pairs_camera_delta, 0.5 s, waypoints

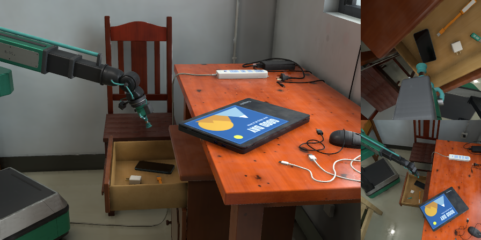R -122 26 1714, 36 89 29, -32 41 -85, 40. Camera 819, 2 -93 -36

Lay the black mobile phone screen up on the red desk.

position x=+16 y=+129 z=+44 rotation rx=+0.1 ry=-16.8 rz=+14.2
